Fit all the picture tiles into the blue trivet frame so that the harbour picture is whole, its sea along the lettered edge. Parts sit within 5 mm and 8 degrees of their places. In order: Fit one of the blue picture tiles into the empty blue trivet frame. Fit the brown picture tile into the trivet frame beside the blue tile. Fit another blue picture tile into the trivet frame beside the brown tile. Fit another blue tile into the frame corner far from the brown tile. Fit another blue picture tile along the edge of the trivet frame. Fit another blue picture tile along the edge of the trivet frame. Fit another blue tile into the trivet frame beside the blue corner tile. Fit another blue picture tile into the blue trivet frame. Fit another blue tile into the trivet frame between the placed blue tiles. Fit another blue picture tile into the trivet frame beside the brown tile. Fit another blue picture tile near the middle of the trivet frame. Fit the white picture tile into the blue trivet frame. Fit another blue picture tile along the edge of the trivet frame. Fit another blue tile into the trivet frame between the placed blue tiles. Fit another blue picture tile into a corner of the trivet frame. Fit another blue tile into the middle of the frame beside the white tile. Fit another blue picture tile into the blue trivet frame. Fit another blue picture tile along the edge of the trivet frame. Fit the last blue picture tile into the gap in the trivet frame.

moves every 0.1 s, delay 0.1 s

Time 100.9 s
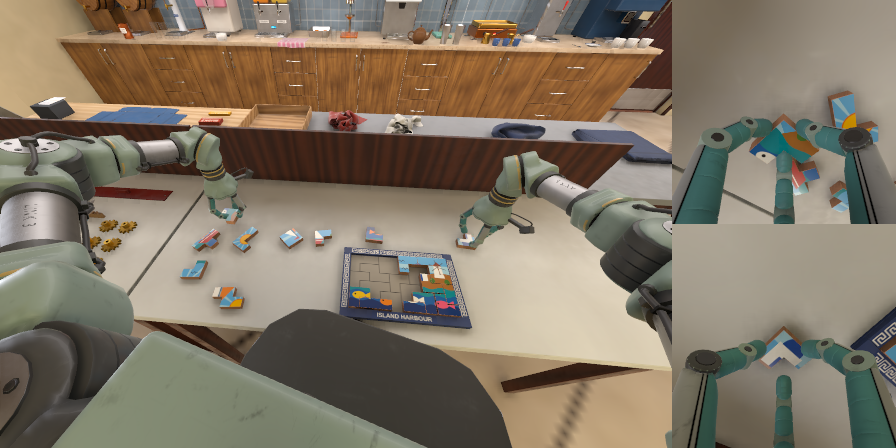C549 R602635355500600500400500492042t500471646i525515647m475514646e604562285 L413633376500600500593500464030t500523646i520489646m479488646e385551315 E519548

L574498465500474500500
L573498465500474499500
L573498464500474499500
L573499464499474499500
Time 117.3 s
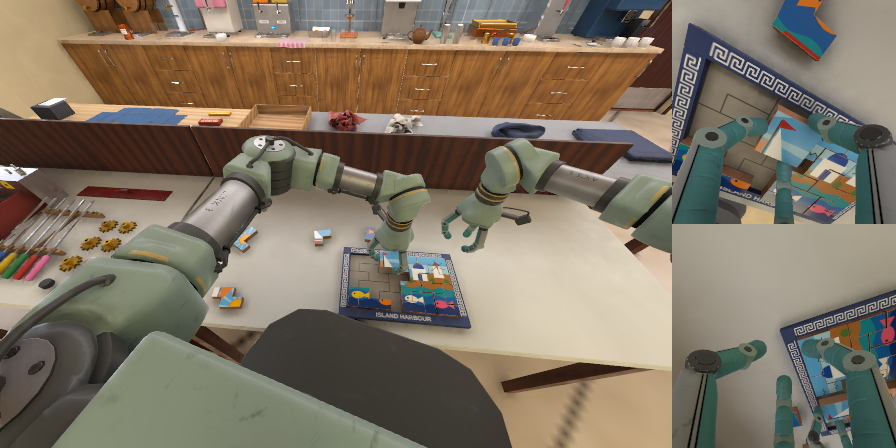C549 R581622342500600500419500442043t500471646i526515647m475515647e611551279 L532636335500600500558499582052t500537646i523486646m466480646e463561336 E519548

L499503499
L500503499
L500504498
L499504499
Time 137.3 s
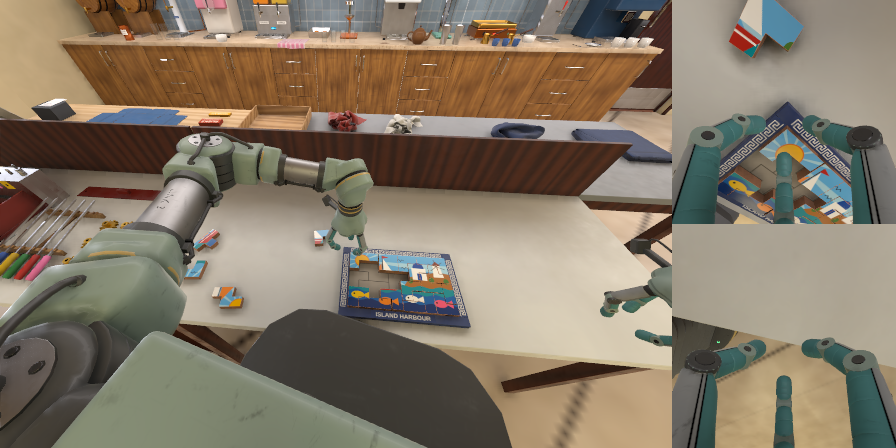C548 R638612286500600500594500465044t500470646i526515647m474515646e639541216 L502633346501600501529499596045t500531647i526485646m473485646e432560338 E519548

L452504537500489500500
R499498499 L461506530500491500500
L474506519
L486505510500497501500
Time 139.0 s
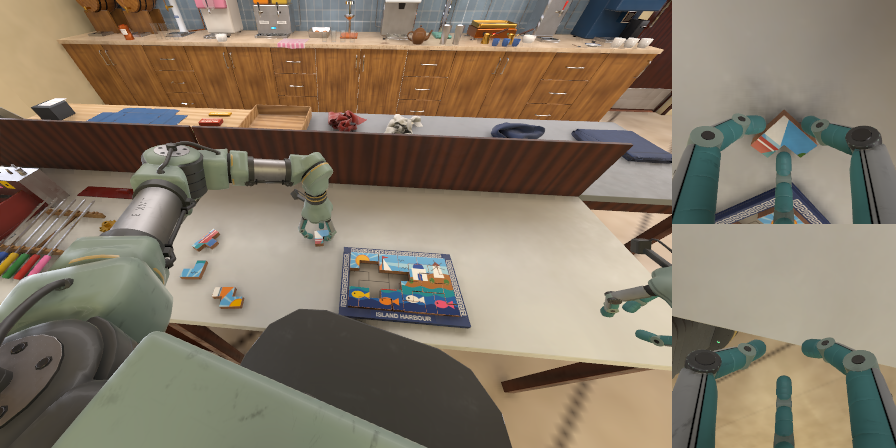C548 R638612286500600500594500465044t500470646i526515647m474515646e639541216 L482641362500600500514500599044t500529647i526485646m474485646e419564334 E519548

hold
hold
hold
Lt500496500i497501500m503502500
Lt500495500i497502500m504503500
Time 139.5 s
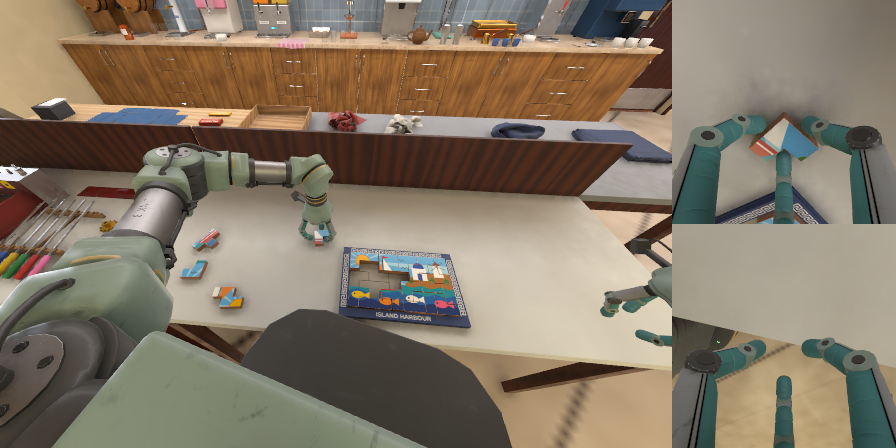C548 R638612286500600500594500465044t500470646i526515647m474515646e639541216 L481642362500600500514500599044t500529647i526485646m474485646e419564334 E519548

Lt500495500i497502500
Lt500495500i497502500m504502500
Lt500495500i497502500m504502500
Lt500501500i497502501m499500500
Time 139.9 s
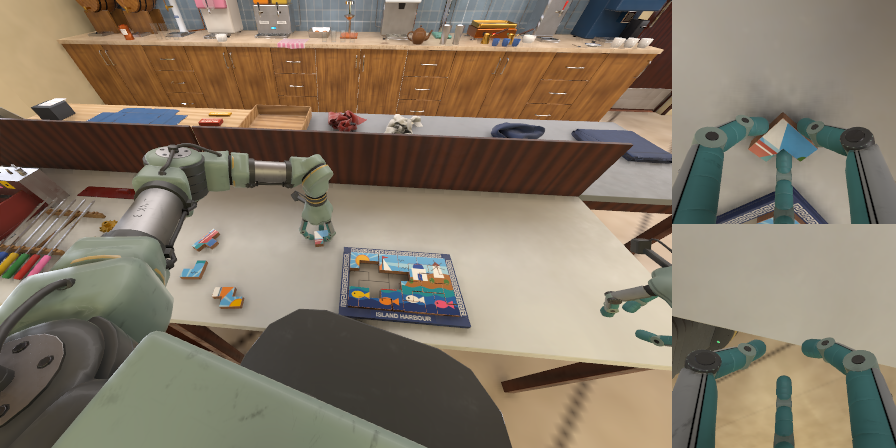C548 R638612286500600500594500465044t500470646i526515647m474515646e639541216 L482642362500600500514500599035t500524647i523487646m478487647e419564334 E519548

Lt500497499i498501500m503502499
Lt500492497i493504497m509506496
Lt500487495i488507494m515509493
Lt500487494i486508493m516510492
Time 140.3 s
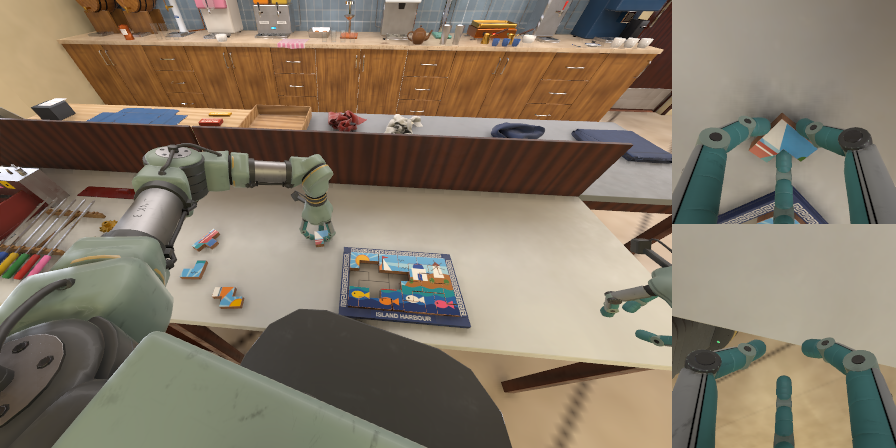C548 R638612286500600500594500465044t500470646i526515647m474515646e639541216 L481642362500600500514500599032t500523647i521488647m479487647e419564334 E519548

L499498499t500488495
L499493499
L499487499
L501479498
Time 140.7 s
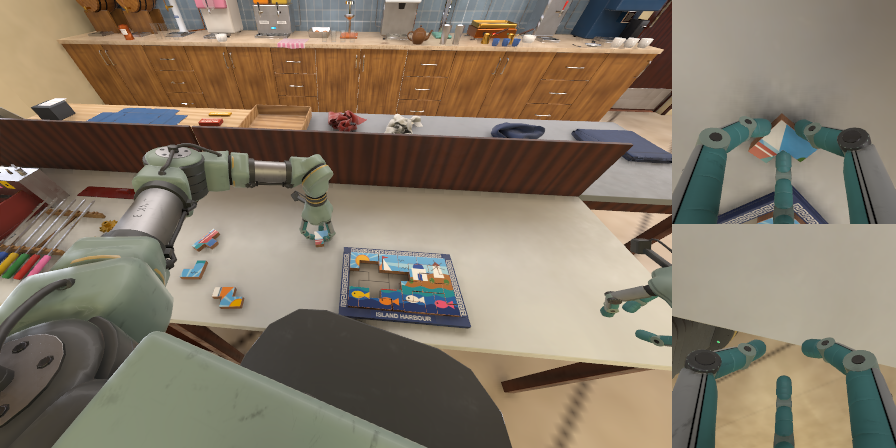C548 R638612286500600500594500465044t500470646i526515647m474515646e639541216 L481642362500600500514500599030t500521646i520488646m480488646e419564334 E519548

L506476495500501500500
L522478484500503500500
L539484471500505500500
L553490461500506500500
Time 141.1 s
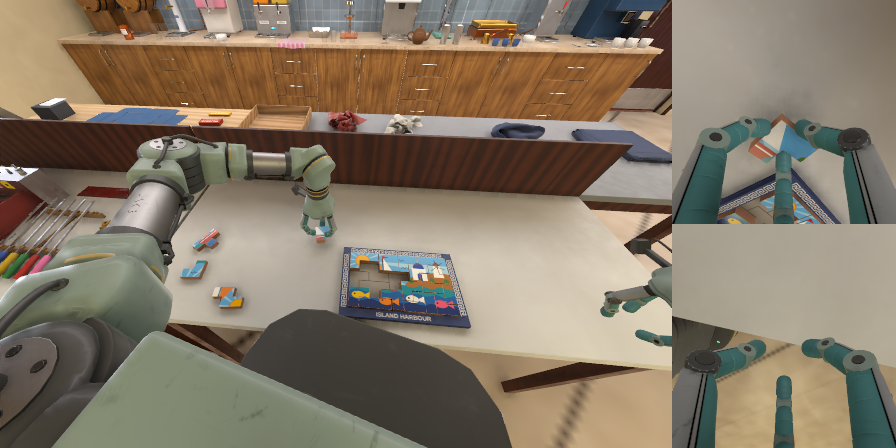C548 R638612286500600500594500465044t500470646i526515647m474515646e639541216 L484635360500600500515500599030t500521646i520488646m480488646e420560335 E519548

L558495457500506500500
L560498455500506500500
L559499455500506500500
L559500455500506500500
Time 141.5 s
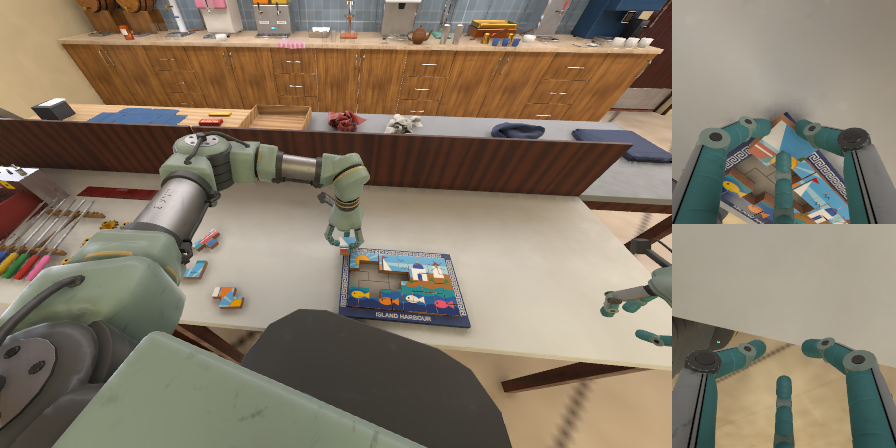C548 R638612286500600500594500465044t500470646i526515647m474515646e639541216 L505633346500600500523500597030t500521646i520488646m480488646e436560338 E519548

L558500456500506500500
L555502459500506499500
L549503463500506499500
L535503473
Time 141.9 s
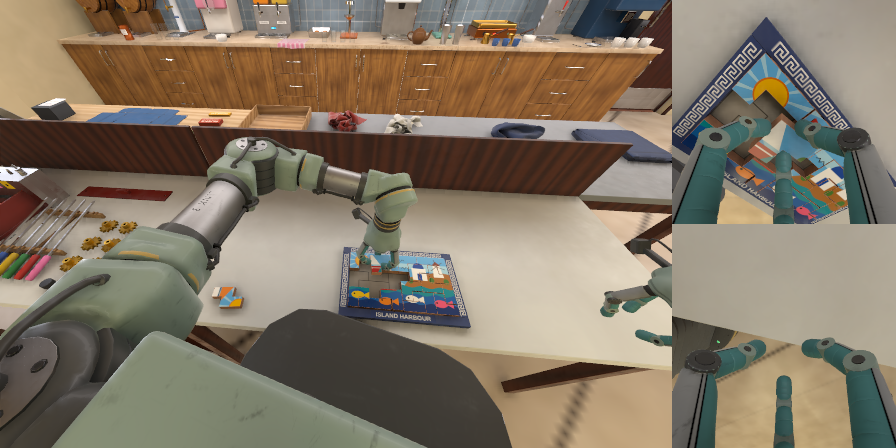C548 R638612286500600500594500465044t500470646i526515647m474515646e639541216 L526633330499600500530500595030t500521646i520488646m480488646e457562337 E519548

L521503483
L508502493500501500500
hold
hold
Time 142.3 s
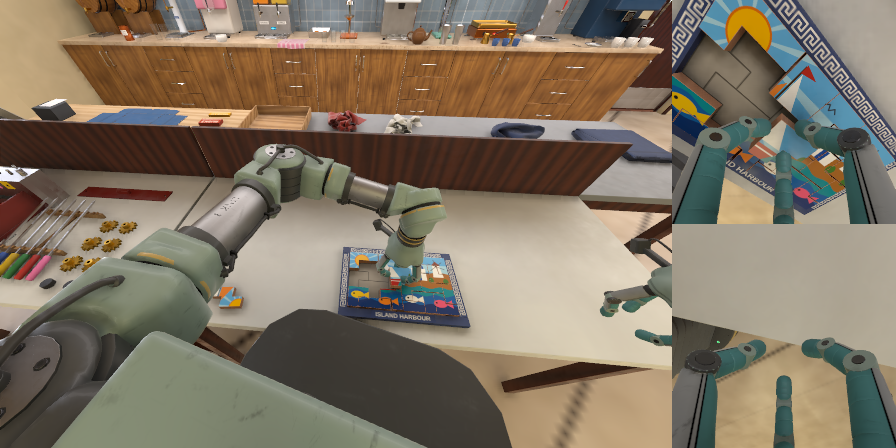C548 R638612286500600500594500465044t500470646i526515647m474515646e638541216 L536635323500600500534500594030t500521646i520488646m480488646e467564335 E519548

L499498499500500499500
L499498499
hold
hold
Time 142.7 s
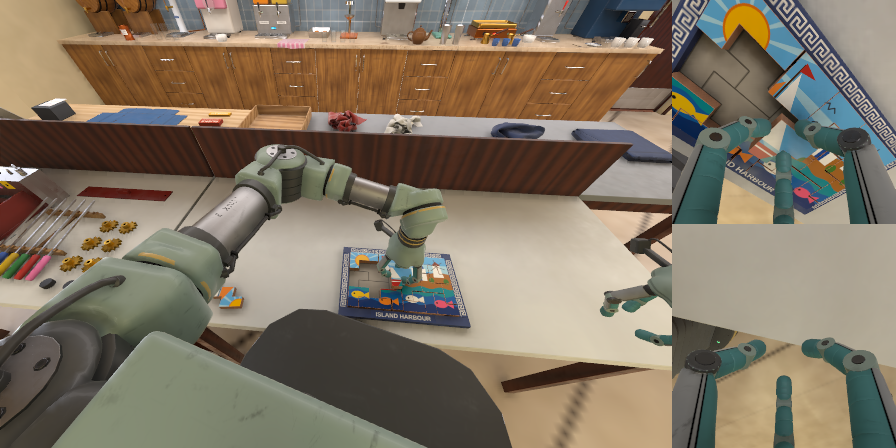C548 R638612286500600500594500465044t500470646i526515647m474515646e639541216 L536635323500600500534500594030t500521646i520488646m480488646e468564335 E519548

L499500501502502499500
L499501502504503499500
L499501501505503499500
L499501499505501499500
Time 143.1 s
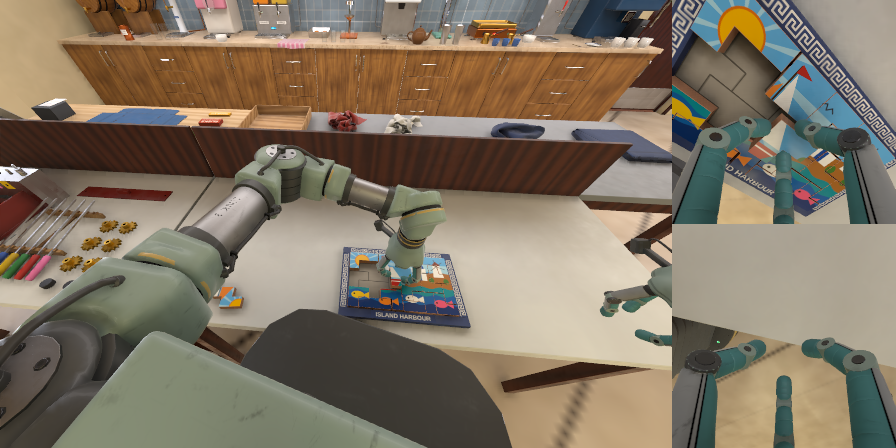C548 R638612286500600500594500465044t500470646i526515647m474515646e639541216 L536636324501600503536497593030t500521646i520488646m480488646e468564335 E519548

L498503499
L498504499502500500500
L498503499501500500500i487507494m514511493
L499500498
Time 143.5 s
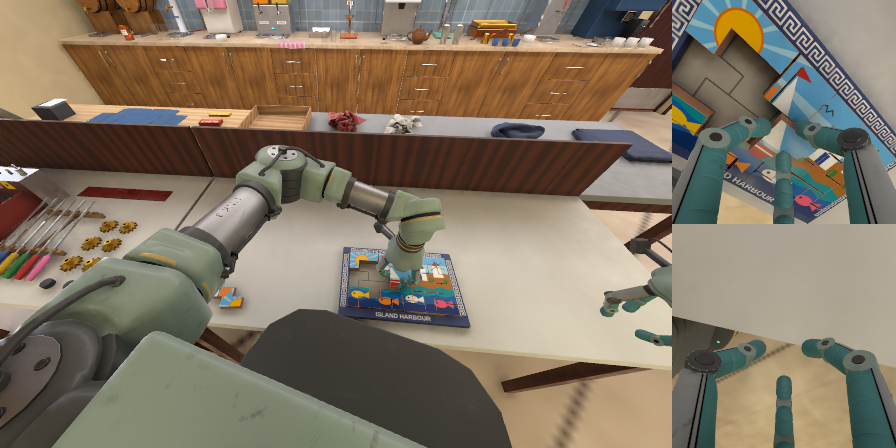C548 R638612286500600500594500465044t500470646i526515647m474515646e639541216 L536637324501600507537493593030t500521646i520488646m480488646e468564335 E519548

hold
L499498497
L499499498499500500500
L499500499497500500500
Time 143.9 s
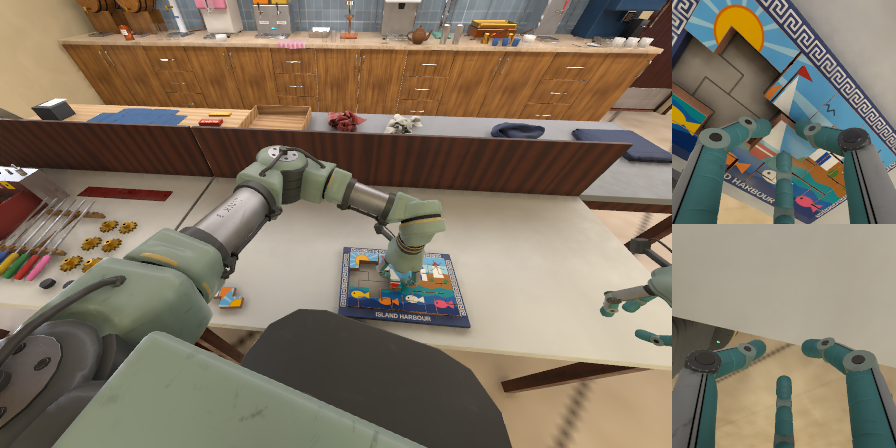C548 R638612286500600500594500465044t500470646i526515647m474515646e639541216 L536637323502600507537493593030t500521646i520488646m479488646e468565335 E519548

L499500501495500500500
L499500502495500500500
L500500502496500500500
hold
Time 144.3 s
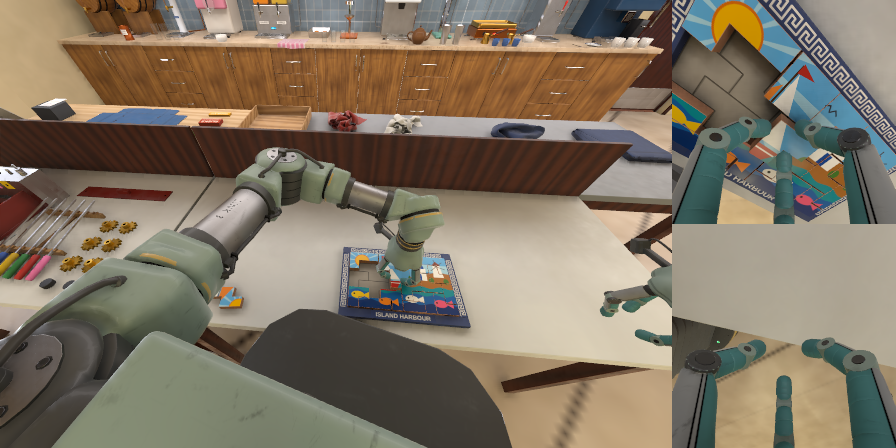C548 R638612286500600500594500465044t500470646i526515647m474515646e639541216 L536638324501600502537498593030t500521646i520488646m479488646e467566335 E519548

L500499500499500500500
hold
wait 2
L499499499500500500500t500494498i494504497m508505497
Lt500501500i499500500m501500500
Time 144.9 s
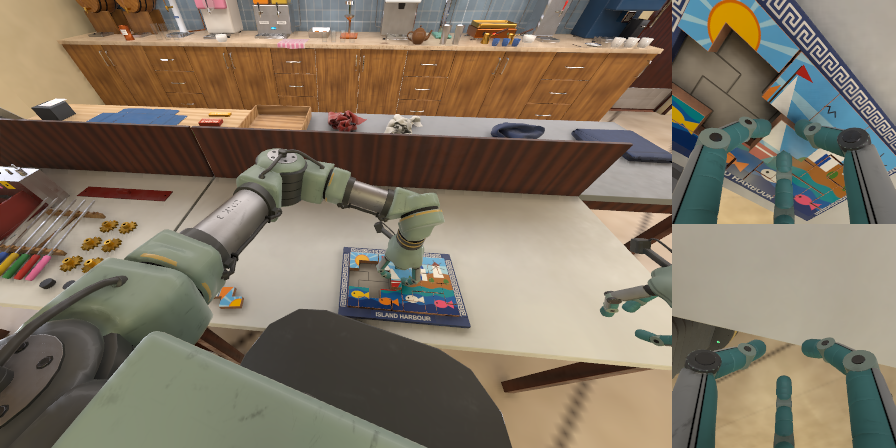C548 R638612286500600500594500465044t500470646i526515647m474515646e639541216 L537638324501600500537499593030t500521646i520488646m479488646e468566335 E519548

Lt500501500i501499500m499499500
Lt500502500i502499500m498499500
Lt500503500i503498500m497498500
Lt500509500i506496500m494497500
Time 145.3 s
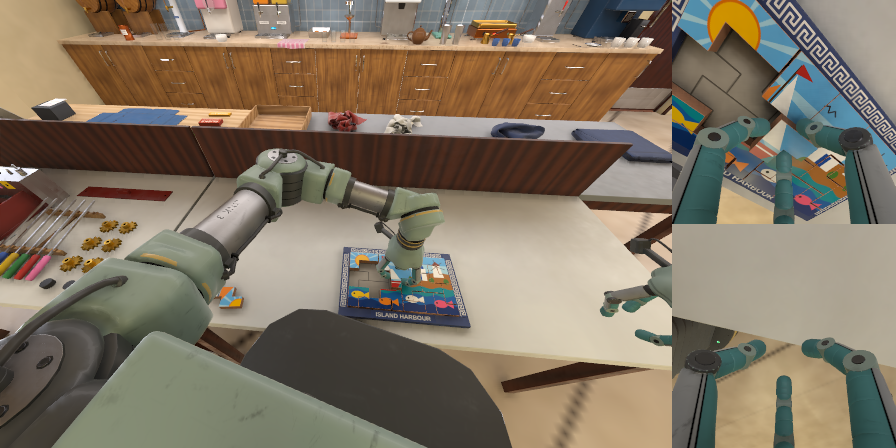C548 R638612286500600500594500465044t500470646i526515647m474515646e639541216 L537638324501600500537499593034t500524647i522487646m478487647e468566335 E519548

Li505498500m494497500
Lt500505500
hold
hold
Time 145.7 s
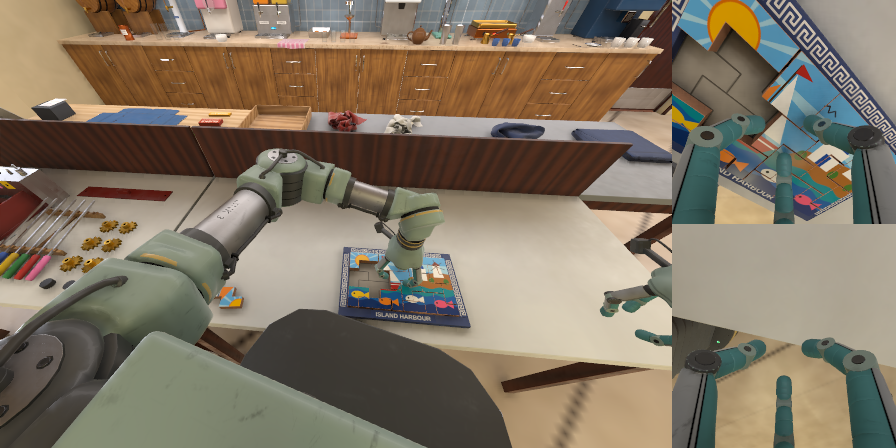C548 R638612286500600500594500465044t500470646i526515647m474515646e639541216 L537638324501600500537499593048t500532647i527484646m472484647e468566335 E519548

L498497500
L498494500
L497490499m501500500
L495487499500499500500
L481486498500496500500
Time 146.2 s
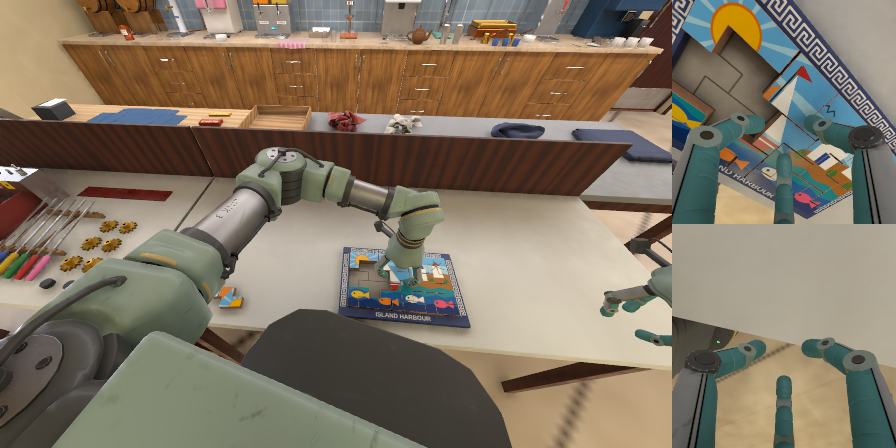C548 R638612286500600500594500465044t500470646i526515647m474515646e639541216 L537637324501600500537499593048t500532647i527484646m471484647e467565335 E519548

L458488496500491500500
L436493494500487500500
L423496493500485500500
L419498492499484500500
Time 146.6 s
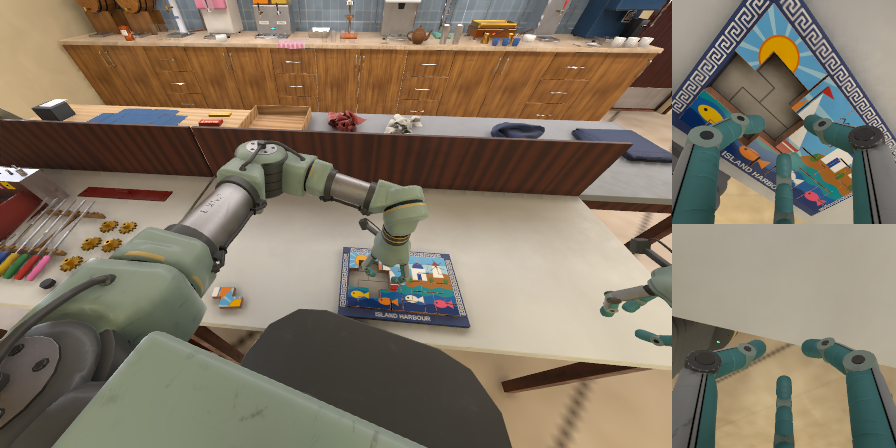C548 R638612286500600500594500465044t500470646i526515647m474515646e638541216 L524633323501600501528499596048t500532647i527484646m472484647e455563338 E519548

L419499491499483501500
L420499491499483501500
L420499492500483501500
L420499492500484501500
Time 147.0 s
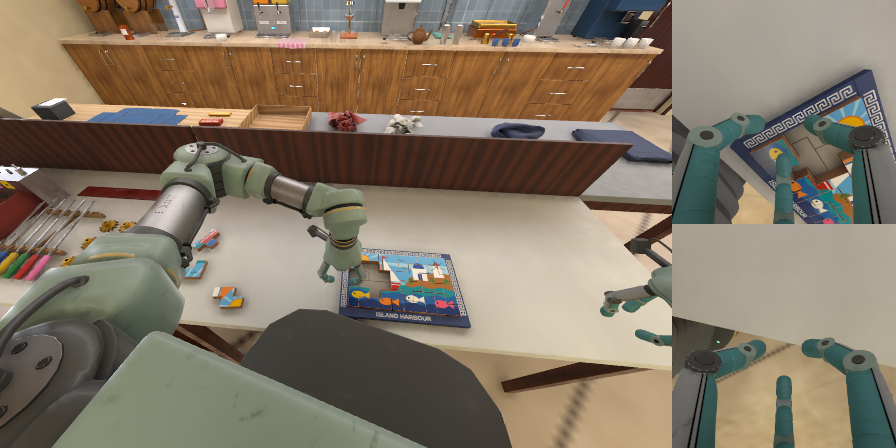C548 R638612286500600500594500465044t500470646i526515647m474515646e639541216 L496633320501600500508500600048t500532647i527484646m472484647e428564336 E519548

L419500492500484501500e419495467
L420500492500484500500e419492458
L420499492500483500500e420488449
L420499493499483500500
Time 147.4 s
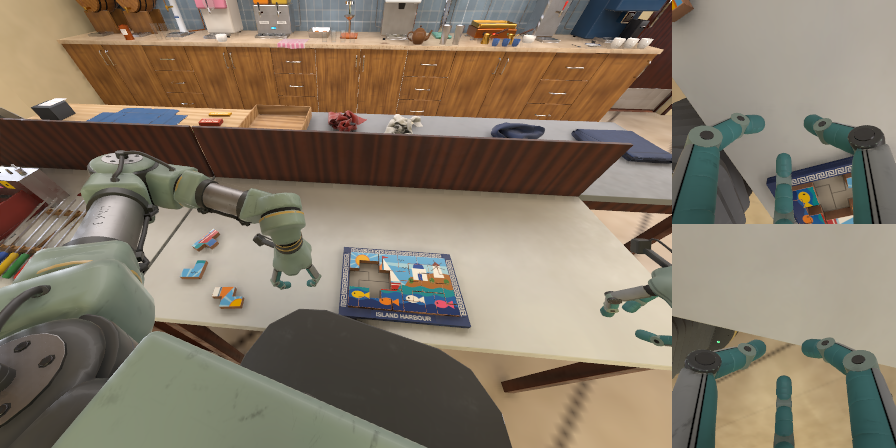C548 R638612286500600500594500465044t500470646i526515647m474515646e639541216 L467633317501600501487499599048t500532647i527484646m472484647e398563325 E519548

L419500494499483501500
L422503494499484501500
L427505492500485501500
L442506492500488501500
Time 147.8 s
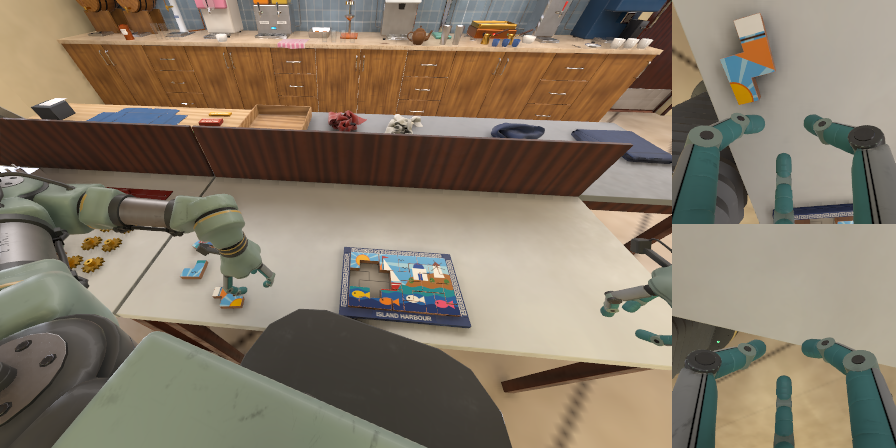C548 R639612286500600500594500465044t500470646i526515647m474515646e639541216 L439633315501600500467500594048t500532647i527484646m472484647e371558300 E519548

L461506494500492501500
L480505497
L492503499
hold
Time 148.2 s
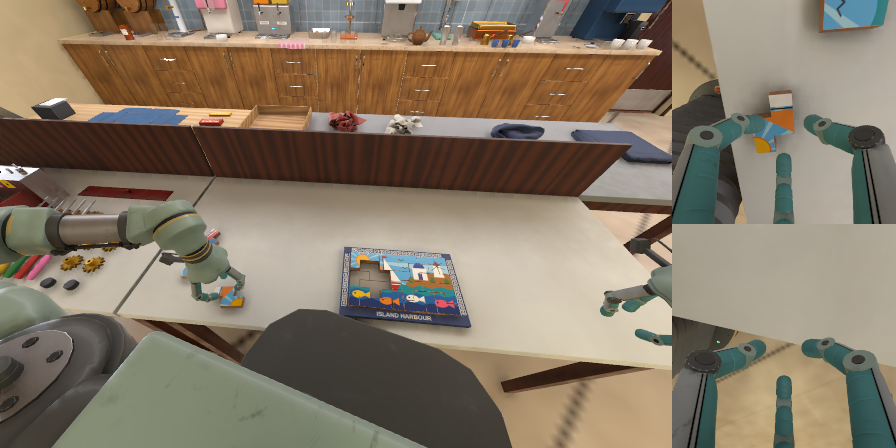C548 R639612286500600500594500465044t500470646i526515647m474515646e640541217 L422636313500600500456500590048t500532647i527484646m472484647e362555284 E519548

hold
hold
hold
hold
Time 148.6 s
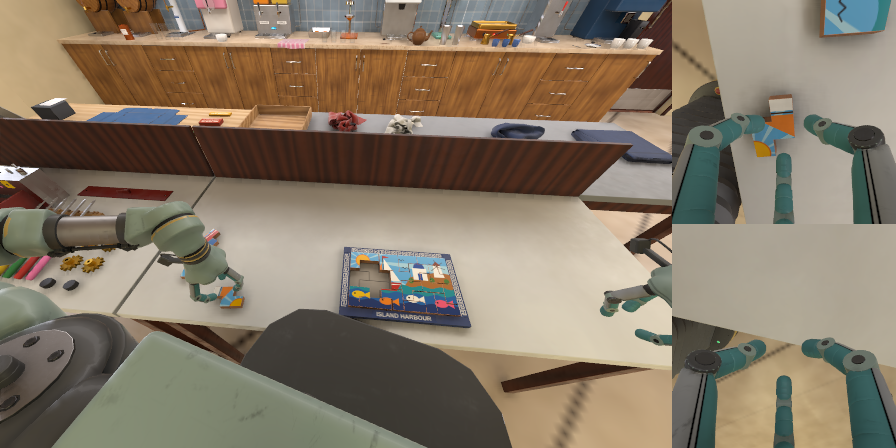C548 R639612286500600500594500465044t500470646i526515647m474515646e639541217 L422636313500600500456500590048t500532647i527484646m472484647e362555283 E519548

hold
L501499500
hold
hold
hold
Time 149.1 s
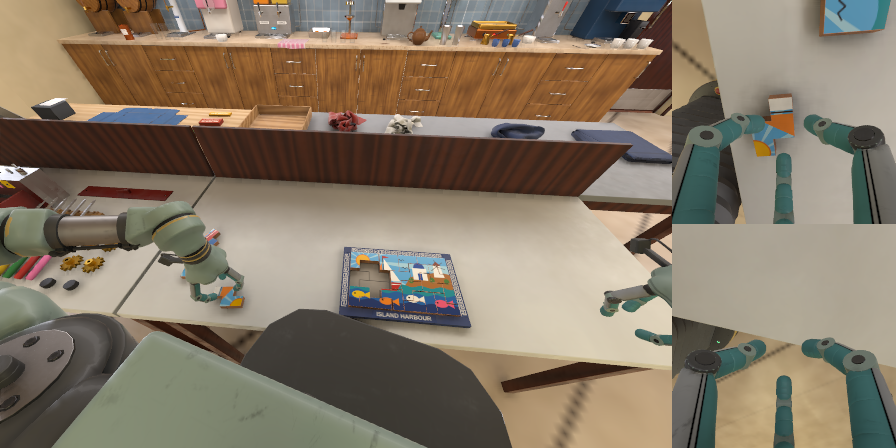C548 R639612286500600500594500465044t500470646i526515647m474515646e639541217 L422636313500600500456500590048t500532647i527484646m472484647e362555284 E519548

L499503498
L499507498
L499511498
L499511499
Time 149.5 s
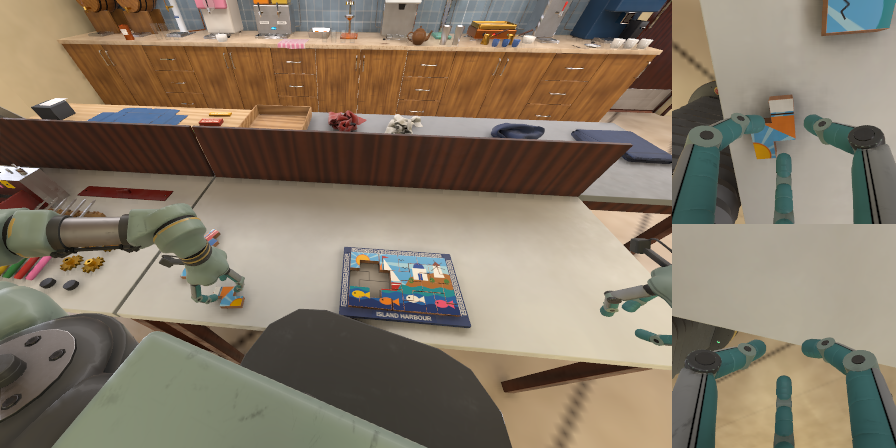C548 R639612286500600500594500465044t500470646i526515647m474515646e639541217 L422638313500600500456500590048t500532647i527484646m472484647e362556284 E519548

L499510499
L499508499
L500506499
L500503499
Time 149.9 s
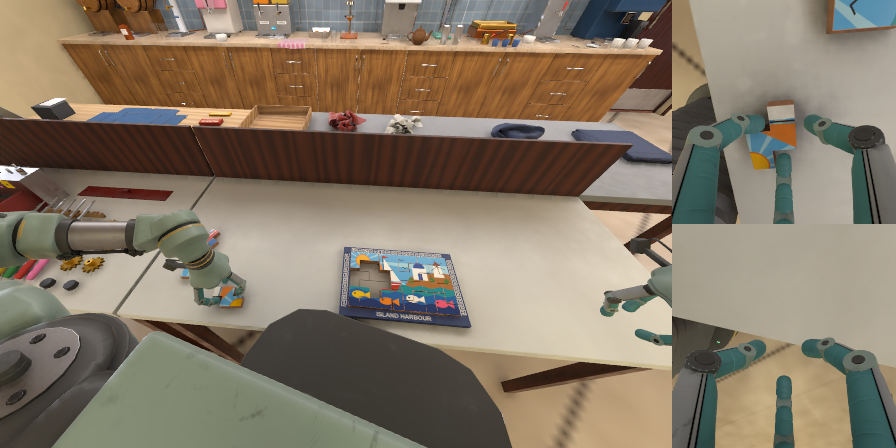C548 R639612286500600500594500465044t500470646i526515647m474515646e639541217 L422642313500600500456500590048t500532647i527484646m472484647e362556285 E519548

hold
hold
Lt500495500i497501501m503502500
Lt500494500i497502501m504503500
Lt500494500i496502500m504503500
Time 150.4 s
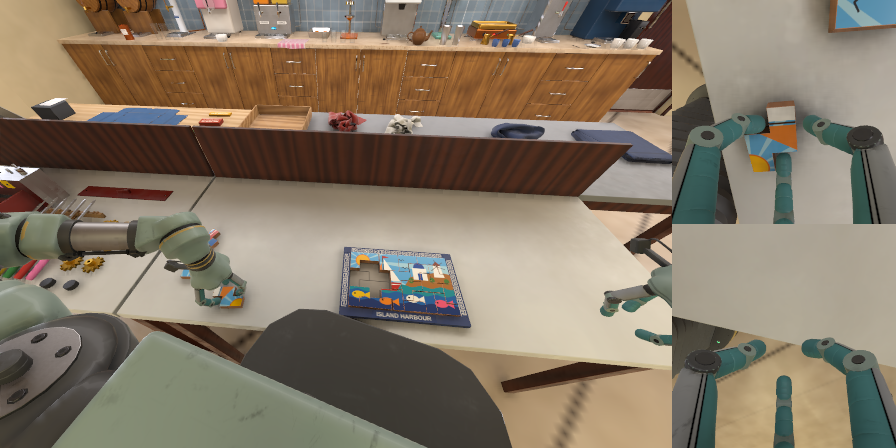C548 R639612286500600500594500465044t500470646i526515647m474515646e639541217 L422642313500600500456500590044t500530647i526485647m474485647e363557286 E519548

Lt500494500i495503500m504503500
Lt500494500i495503500m504502500
Lt500494500i495503500m504502500
Lt500499499i498501499m501500499
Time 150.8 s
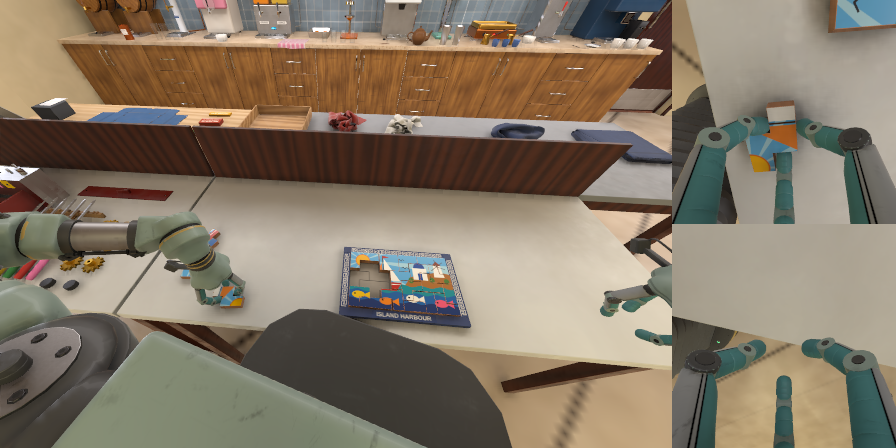C548 R639612286500600500594500465044t500470646i526515647m474515646e639541217 L422642313500600500456500590033t500523647i522487647m477487647e363557286 E519548

Lt500495498i493504497m507504497
Lt500491496i487507494m513507495
Lt500487495i483509492m516509493
Li484509492
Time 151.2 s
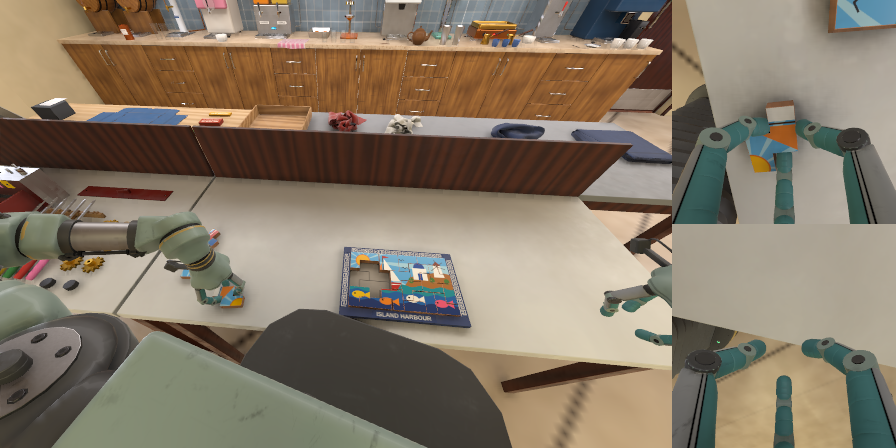C548 R639612286500600500594500465044t500470646i526515647m474515646e639541217 L422642313500600500456500590031t500521647i521488647m478488646e363557286 E519548

L500494499t500489495
L500487499t500493497i489507495m511505496
L502479499500501500500
L506476500500506500500
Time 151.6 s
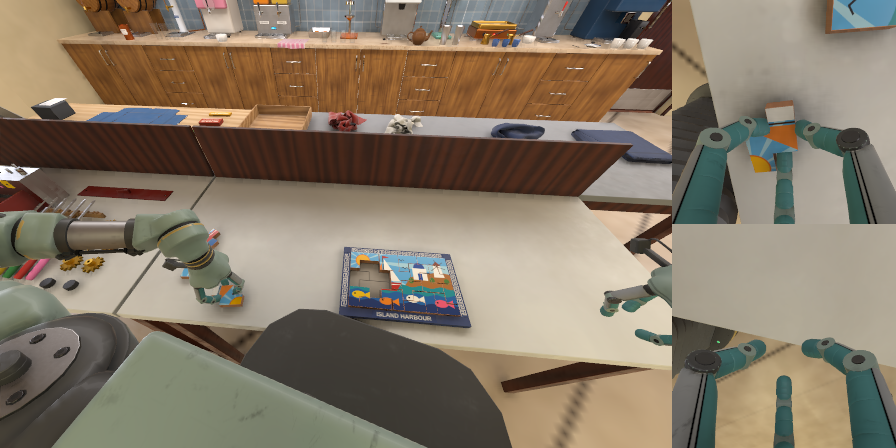C548 R639612286500600500594500465044t500470646i526515647m474515646e639541217 L422640313500600500456500590030t500521646i521488647m478488646e362556285 E519548

L523479503500521500500
L541484506500538500500i488507495m512505495
L556491507500550500500t500491496i487508494m514506494e535508560
L561495506500555500500t500489495i485509493m515507493e545506565
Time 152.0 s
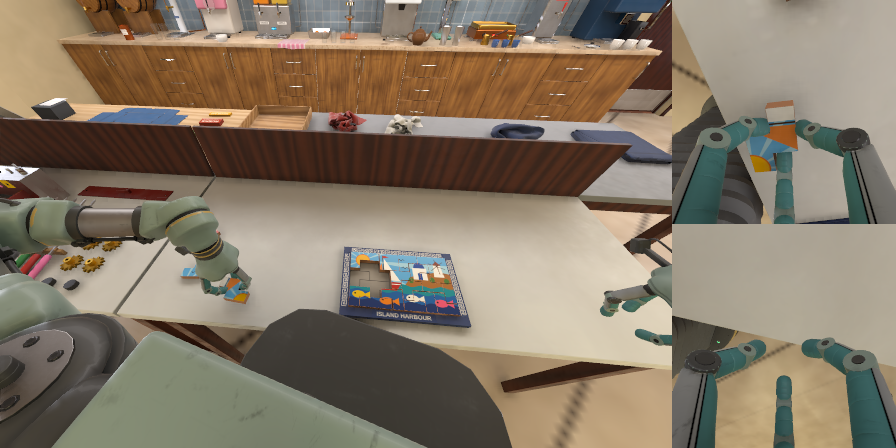C548 R639612286500600500594500465044t500470646i526515647m474515646e640541217 L432633315500600500485500599030t500521646i521488647m478488646e365557291 E519548

L562498505500557500500m516507493e554503565
L563498504500558500500i484509492
L562499505500557500500
L562498505500557499500
